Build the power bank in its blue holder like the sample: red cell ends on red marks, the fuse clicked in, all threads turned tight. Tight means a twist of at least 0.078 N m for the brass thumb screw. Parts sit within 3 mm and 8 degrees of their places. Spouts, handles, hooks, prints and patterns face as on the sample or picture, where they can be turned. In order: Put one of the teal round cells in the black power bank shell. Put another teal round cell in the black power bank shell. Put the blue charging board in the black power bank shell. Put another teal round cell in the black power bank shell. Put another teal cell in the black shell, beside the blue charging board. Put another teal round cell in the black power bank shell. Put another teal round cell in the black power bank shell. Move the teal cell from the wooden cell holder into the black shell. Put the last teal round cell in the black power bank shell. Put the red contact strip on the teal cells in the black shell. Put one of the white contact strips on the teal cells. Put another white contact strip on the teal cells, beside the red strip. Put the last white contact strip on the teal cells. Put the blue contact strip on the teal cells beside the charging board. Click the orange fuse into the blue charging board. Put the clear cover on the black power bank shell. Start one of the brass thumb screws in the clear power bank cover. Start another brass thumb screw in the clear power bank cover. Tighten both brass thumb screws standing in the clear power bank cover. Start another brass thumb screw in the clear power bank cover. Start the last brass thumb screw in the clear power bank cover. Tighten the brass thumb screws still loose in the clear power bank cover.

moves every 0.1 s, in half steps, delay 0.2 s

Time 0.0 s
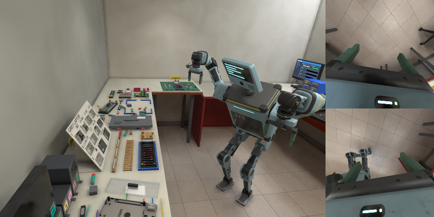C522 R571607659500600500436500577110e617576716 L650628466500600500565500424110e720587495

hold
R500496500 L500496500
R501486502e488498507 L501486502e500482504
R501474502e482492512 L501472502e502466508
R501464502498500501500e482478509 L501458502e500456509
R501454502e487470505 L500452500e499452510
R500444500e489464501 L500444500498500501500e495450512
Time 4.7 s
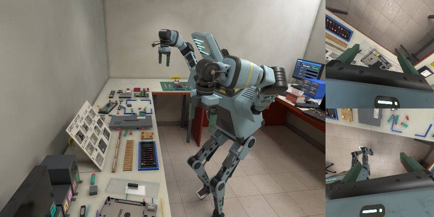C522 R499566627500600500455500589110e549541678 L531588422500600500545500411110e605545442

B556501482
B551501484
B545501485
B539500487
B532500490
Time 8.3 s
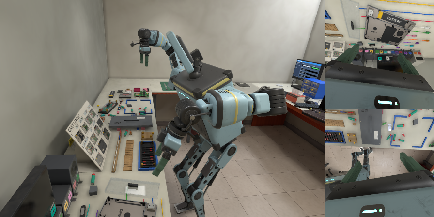C522 R467566620500600500464500593110e522542665 L495612389446584494488485402110e599559411

L461508507474530548500e538566486
L457502521472532549500e532570487
L454492532469532553500e523578488
L451482544467532556500e514588488
L456486549465530553500e503600489
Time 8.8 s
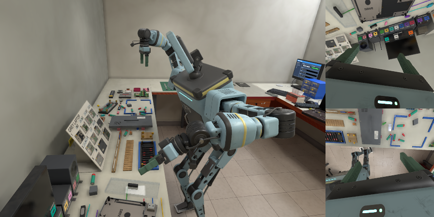C522 R467566620500600500464500593110e522541665 L484612394412547498476451416110e608578407

Re500498500 L463506536464524540500e494602492
L469542514467518518500e481594494
L471576497469514494500e469584496
L470602496473516478500e458574498
L467606506474520473500e445568500
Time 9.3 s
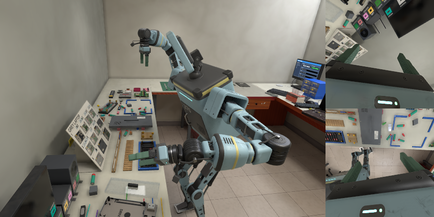C522 R467566620500600500464500593110e522541665 L475619400404529505474425439110e605604405

L463606524473528471500e435560501
L460596540472534470500e428548502
L458586552471538472500e420538504
L458574561470544473500e418530508
L461564566471548475500e414520510
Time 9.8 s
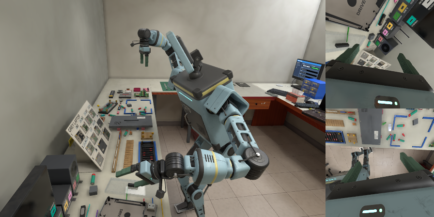C522 R467566620500600500464500593110e522541665 L465646408418555519442424471110e586619406

L463554570470550478500e413508511
L466542568468552479500e412498513
L471530564468552479500e411490516
L477520558469552480500e416484518
L482512551470552482500e422478519
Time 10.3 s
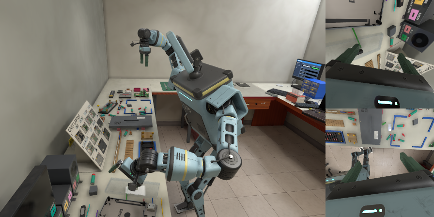C522 R467566620500600500464500593110e522541665 L455660427446577533426437526110e562621410

L485504544470550482500e425472522
L488498536471546484500e430466522
L490492528471544484500e435464523
L493486520474540485500e443466524
L494480514476536485500e451468524
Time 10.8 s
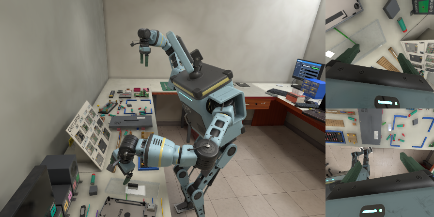C522 R467566620500600500464500593110e522541665 L451661439476594525444466575110e543613416

L497478511476534485500e456466524
L498478508477530487500e459464522
L497476504480526488500e466468521
L500478500483522489500e469472519
L500478500485518490500e477476517
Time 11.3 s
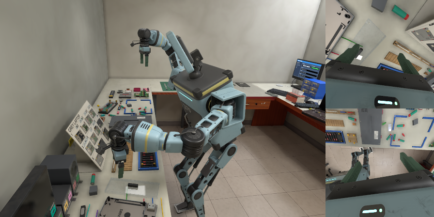C522 R467566620500600500464500593110e522541665 L450655441492599511464487593110e531604422

L500482500488514491500e479478516
L500486500492512493500
L500488500494508497500
L501492497496504497500
L500498500
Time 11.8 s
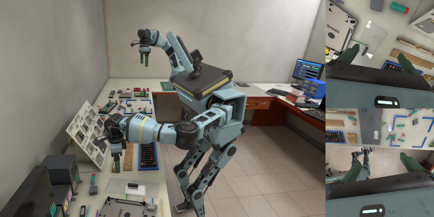C522 R467566620500600500464500593110e522542665 L450651441499600501477499597110e526599426

hold
hold
hold
L489504501498500505500
L477510503497500511489
L454518507495502521500
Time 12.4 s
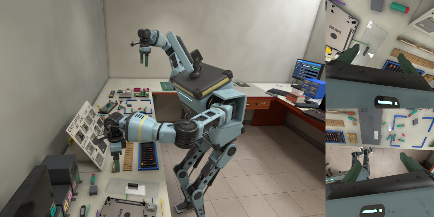C522 R467566620500600500464500593110e522541665 L450651441498600500477500597110e526599426

L432528509492502532481
L414538510490502540500
L404544511488504545495
L419550510490504537500
L445552507494502526500
